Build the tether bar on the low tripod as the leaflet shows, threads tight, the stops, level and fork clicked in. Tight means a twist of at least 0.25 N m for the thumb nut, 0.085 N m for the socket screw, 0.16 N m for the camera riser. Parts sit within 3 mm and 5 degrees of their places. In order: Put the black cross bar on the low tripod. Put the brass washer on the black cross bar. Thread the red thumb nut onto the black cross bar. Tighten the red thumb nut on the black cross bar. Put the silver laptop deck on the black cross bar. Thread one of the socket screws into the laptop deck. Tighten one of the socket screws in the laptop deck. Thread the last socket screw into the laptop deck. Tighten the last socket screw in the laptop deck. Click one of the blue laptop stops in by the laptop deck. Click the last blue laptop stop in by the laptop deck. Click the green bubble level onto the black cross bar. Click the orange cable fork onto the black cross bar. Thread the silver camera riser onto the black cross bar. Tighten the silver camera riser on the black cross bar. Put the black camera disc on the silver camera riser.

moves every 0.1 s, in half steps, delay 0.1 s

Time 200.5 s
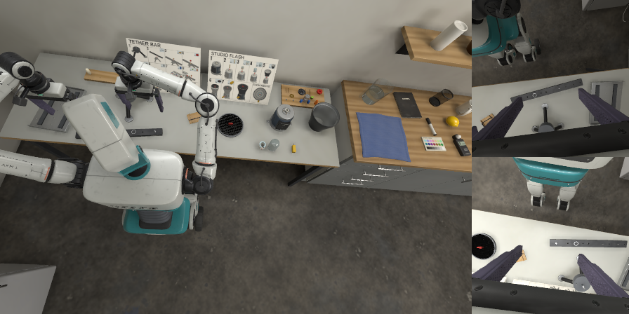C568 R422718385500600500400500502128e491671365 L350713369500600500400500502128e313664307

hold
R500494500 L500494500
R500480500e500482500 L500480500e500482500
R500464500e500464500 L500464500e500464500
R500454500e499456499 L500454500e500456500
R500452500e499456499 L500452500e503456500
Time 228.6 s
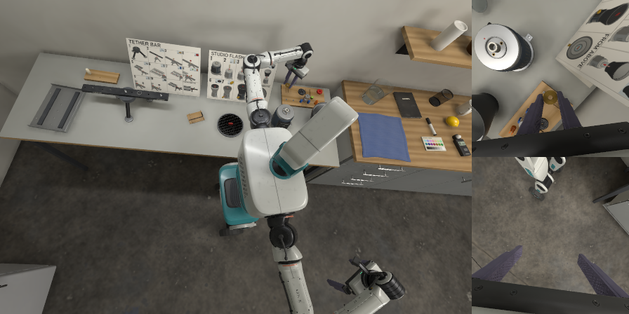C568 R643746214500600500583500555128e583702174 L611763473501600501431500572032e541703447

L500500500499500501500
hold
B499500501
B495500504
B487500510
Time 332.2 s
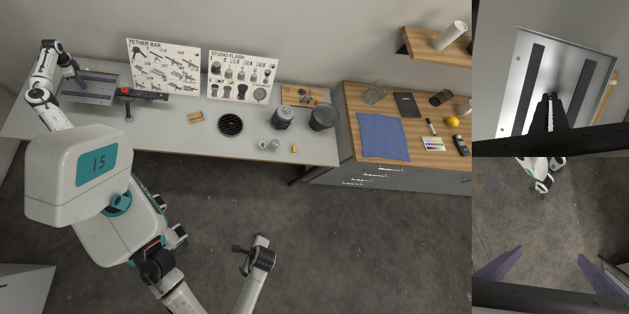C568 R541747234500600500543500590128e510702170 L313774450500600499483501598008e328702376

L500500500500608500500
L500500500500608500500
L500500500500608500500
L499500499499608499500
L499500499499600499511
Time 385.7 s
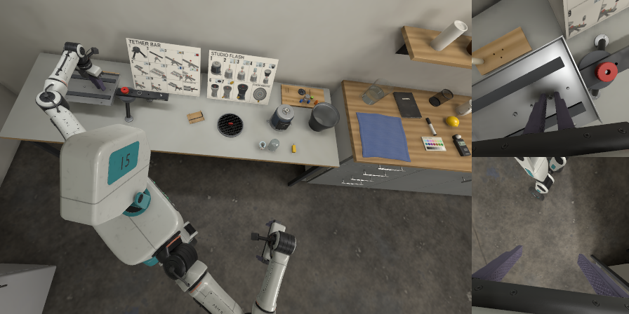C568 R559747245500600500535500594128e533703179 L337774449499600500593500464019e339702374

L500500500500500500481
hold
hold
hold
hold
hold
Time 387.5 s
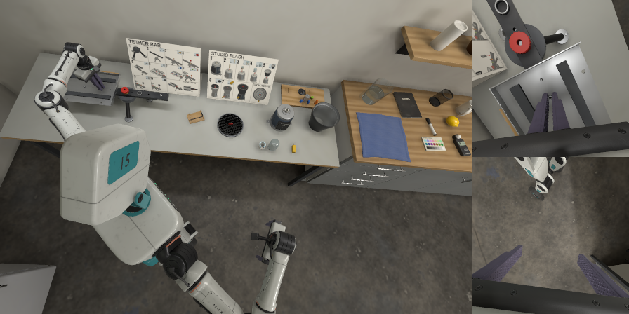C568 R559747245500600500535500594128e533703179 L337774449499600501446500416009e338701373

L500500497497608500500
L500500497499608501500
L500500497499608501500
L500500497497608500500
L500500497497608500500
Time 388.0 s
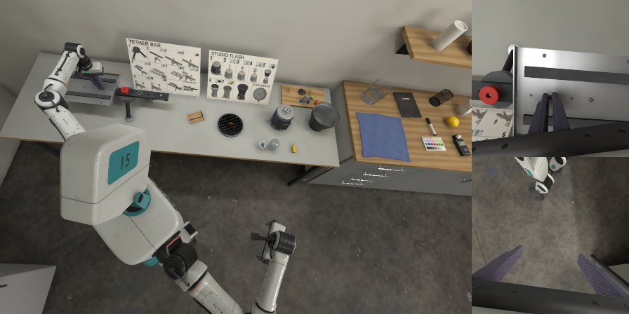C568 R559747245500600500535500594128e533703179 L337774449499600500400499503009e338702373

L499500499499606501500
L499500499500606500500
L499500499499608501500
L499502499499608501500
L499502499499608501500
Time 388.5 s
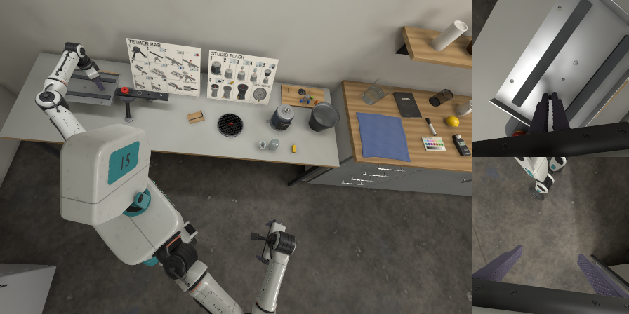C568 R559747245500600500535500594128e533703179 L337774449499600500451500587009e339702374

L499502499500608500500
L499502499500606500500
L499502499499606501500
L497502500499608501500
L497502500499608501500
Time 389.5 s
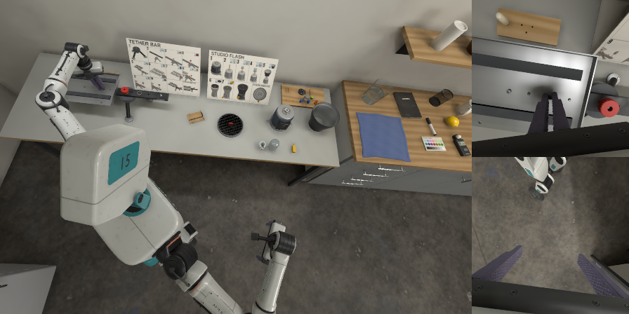C568 R559747245500600500535500594128e533703179 L337774448499600500598501518009e339702374

hold
hold
hold
L501498499500492500500
L501498499500456500500
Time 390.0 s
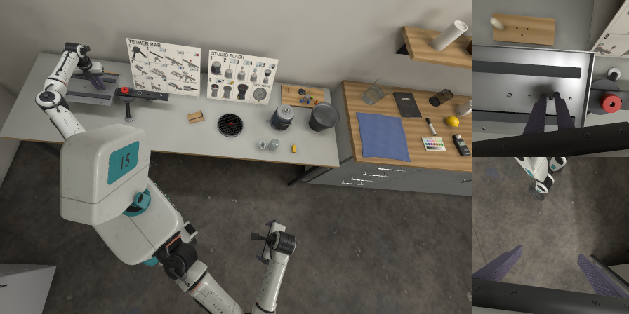C568 R559747245500600500535500594128e533703179 L337774449499600500598501519019e339702374

L500500500500418500500
L500502500500402500500
L500500500501398501500
L501498501503396500500
L500498500501398499500
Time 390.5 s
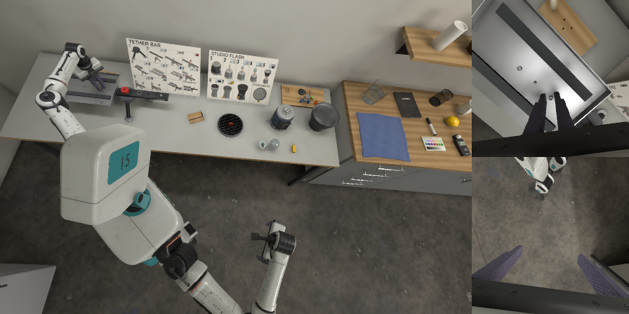C568 R559747245500600500535500594128e533703179 L337774449499600500547500588019e338701373

L500500500500398500500
L500502500500398500500
L500502500500398500500
L500500500500398500500
L500500500500398500500
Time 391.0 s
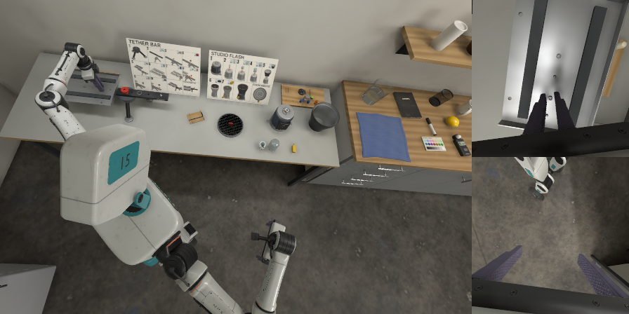C568 R559747245500600500535500594128e533703179 L337774449499600500462500593019e339702374

L500500500500396500500
L501500499500396500500
L501500499500398500500
L500500500501398499500
L500500500501398499500
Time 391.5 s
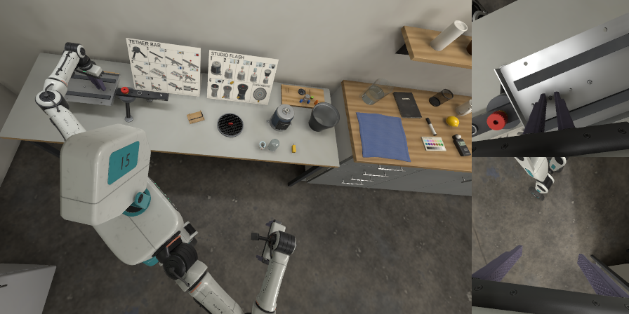C568 R559747245500600500535500594128e533703179 L337774449499600500402499520019e339702374

L500498500500398500500
L500498500500398500500
L500502500500398500500
L497502500500398500500
L500500500500398500500
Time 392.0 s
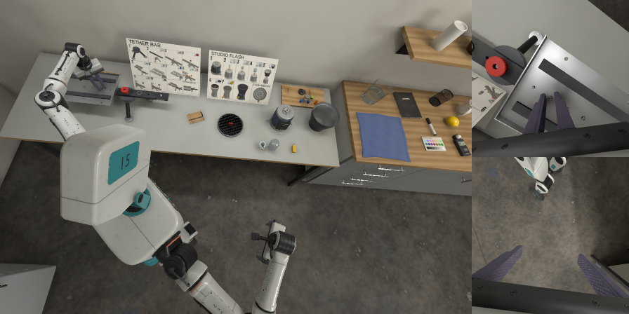C568 R559747245500600500535500594128e533703179 L337775449500600500429500430019e338701374

L500500500500396500500
L500500500501396501500
L500500500501404501500
L500498500501442499500
hold
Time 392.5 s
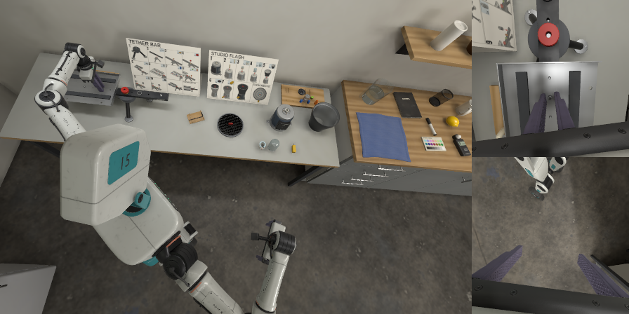C568 R559747245500600500535500594128e533703179 L337774448499600500515500401019e338701373

L500500500500498500500
L500502500500500500481
hold
hold
hold
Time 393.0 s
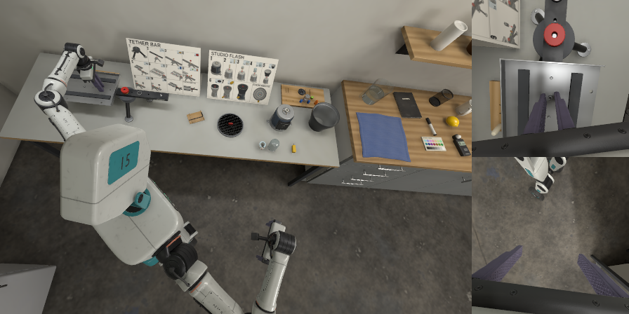C568 R559747245500600500535500594128e533703179 L337775449500600500516500401015e338701373

hold
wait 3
L500500500499542501500
L500500500499586501500
L501500499500602500500
L501500499499602499500
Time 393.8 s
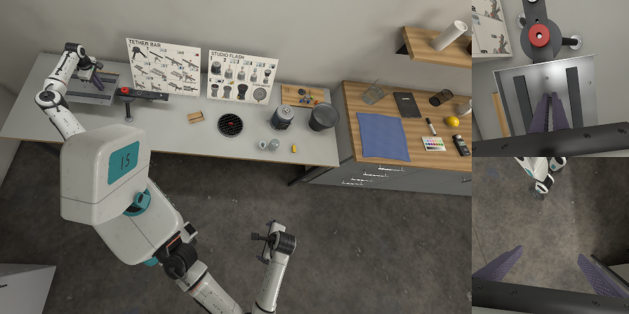C568 R559747245500600500535500594128e533703179 L337775449499600500475500403008e338701373

L501500499497602500500
L501500499499602501500
L500500497500600500500
L500500497500600500500
L500500497499602501500
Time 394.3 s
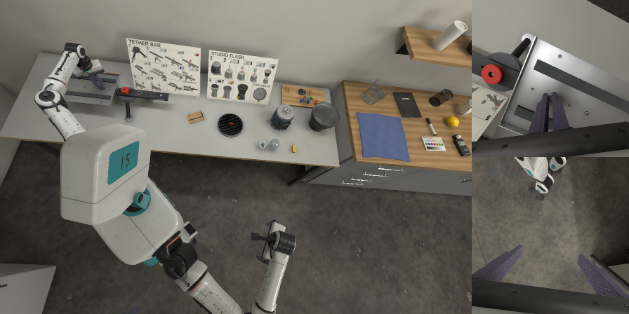C568 R559747245500600500535500594128e533703179 L337775449500600501406500466008e338701373

L500500497499602501500
L500500497499602501500
L499500499499602501500
L499500499499602501500
L499500499499602501500
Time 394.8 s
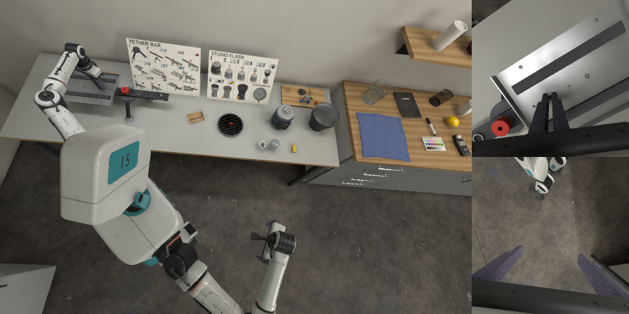C568 R559747245500600500535500594128e533703179 L337775449500600501414499551008e338701373

L499500499499602501500
L499500499499602501500
L499500499499600501500
L499500499499600501500
L499500499500602500500
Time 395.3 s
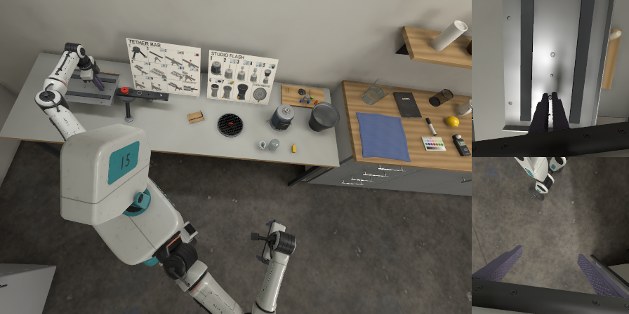C568 R559747245500600500535500594128e533703179 L337775449500600500503500600008e339701374

L497500500500602500500
L497500500500602500500
L497500500499596501500
L499500499499560501500
L499500499500520500500
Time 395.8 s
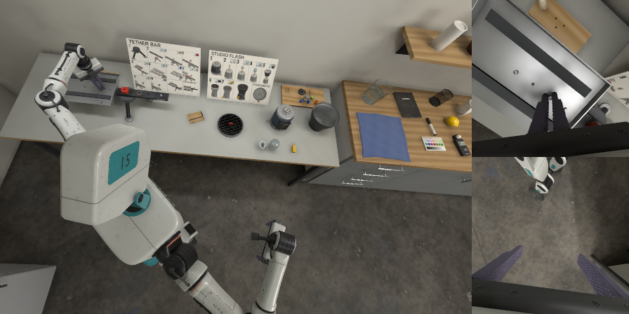C568 R559747245500600500535500594128e533703179 L337775449499600500581501559009e339702374

hold
hold
L499500499500500500510
hold
hold
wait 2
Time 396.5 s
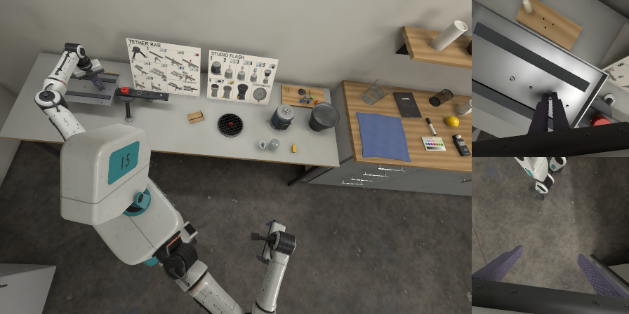C568 R559747245500600500535500594128e533703179 L337775448499600500583500556019e338701373

hold
L503500500
L504500502
L500500500
hold
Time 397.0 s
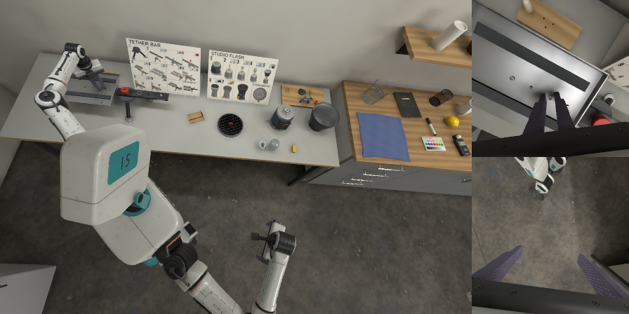C568 R559747245500600500535500594128e533703179 L337775449500600500583500556019e338701373

hold
L503482500
L509464498500496500503
L535460491500482500500
L562468482500466500506
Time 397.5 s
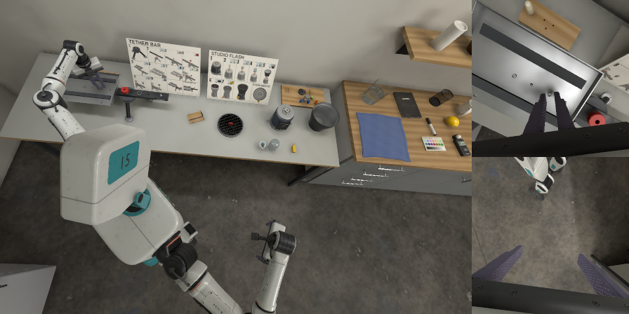C568 R559747245500600500535500594128e533703179 L340769448500600501580500561019e337699372

L579474478500458500500
L585476475499456499503
L586478477499454499500
L585478478499454499503
L582480478499458499500
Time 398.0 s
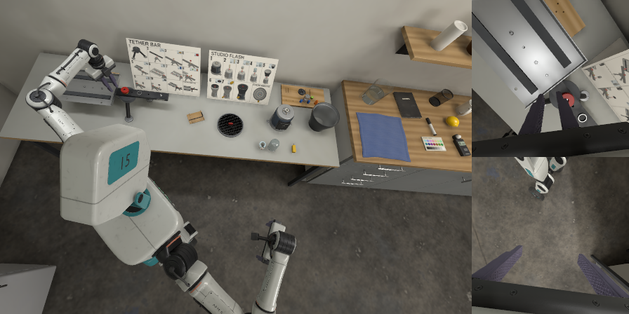C568 R559747245500600500535500594128e533703179 L363762441499600500548500588031e336696371

L573480480499462499500
L558484484499468499500
L539490490499478499500
L520496496500490500500
L506500498500496500500
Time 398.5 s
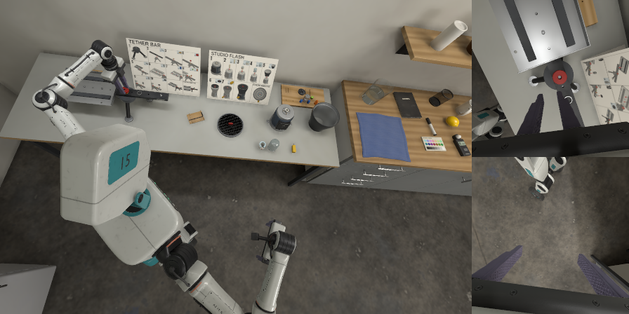C568 R559747245500600500535500594128e533703179 L377758437499600500525500597031e338700373

hold
hold
L501500501
B503500497
L500500500 B511500490
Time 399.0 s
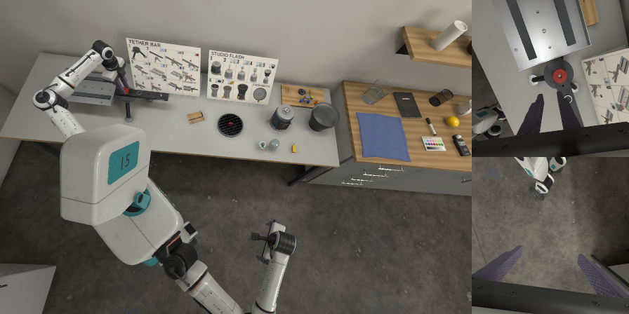C568 R559747245500600500535500594128e533703179 L377758437500600500524500597031e338700373

B520500482
B529499474
R501502499 L504502502 B536499467
L504500502500502500500 B543498461
B549498456
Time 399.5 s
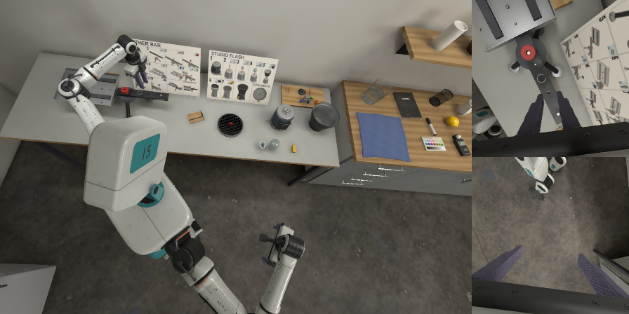C568 R568747241500600500545500589128e536703178 L409758452500600500535500594031e364700394

B554498451
B559497446
B563496442
L504500499 B566496440
R501500499 B568496438
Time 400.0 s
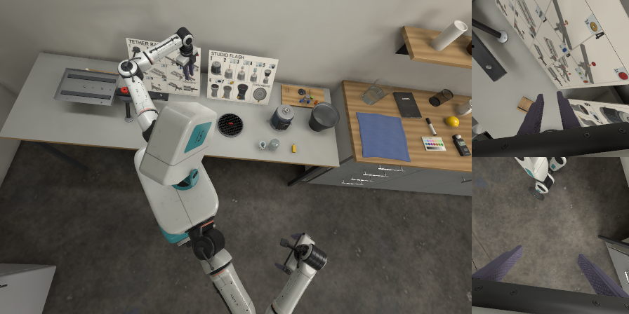C568 R587747232500600500563500578128e541703177 L476758472500600500554500584031e419700424

B568496437
B568496437
B568496438
B566497440
B562497443
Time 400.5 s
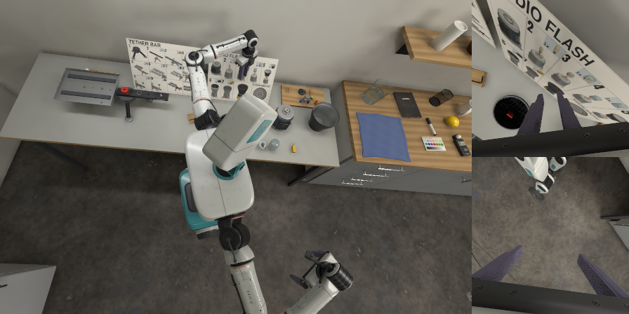C568 R603746219500600500578500562128e546703175 L547758477500600500571500570031e474700441

B558497446
L497498500 B554497451
B549498456
B542499462
B535499468
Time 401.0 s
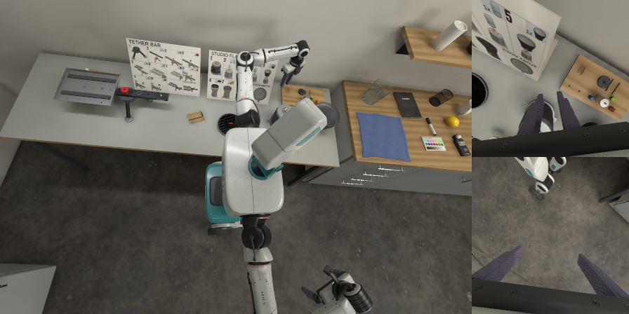C568 R615747205500600500589500546128e550703172 L609758469500600500583500555031e533700447

B527499475
R500500500 L497498500 B519500482
L496498501 B511500489
hold
hold
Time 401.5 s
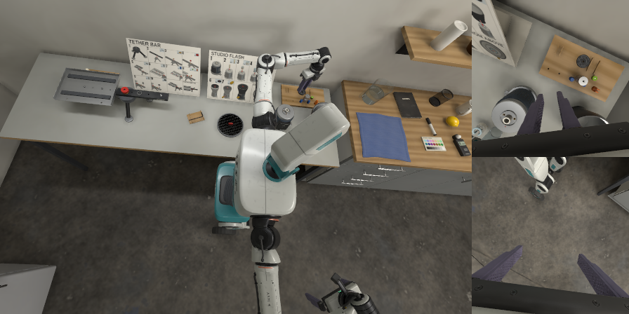C568 R618747199500600500592500539128e552703171 L631758462500600500587500549031e558700446

L501484501500494500500
L507476505500484500500
L516496509500466500500
L525522516500448500500
L530536519500438500500
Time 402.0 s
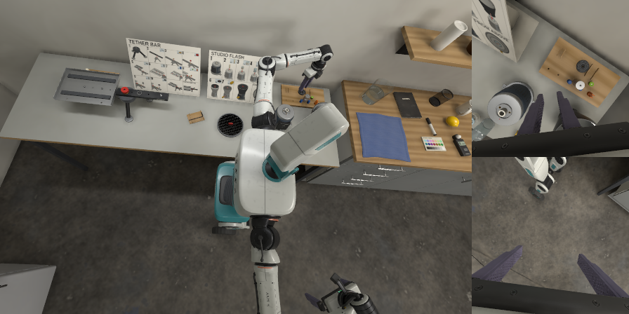C568 R618747199500600500592500539128e552703171 L633757464500600500576500565031e561703446

R500500500 L532540517500434500500
L532540517500434500500
L531538520501436499500
L531538520503436500500
L530538519501434501500
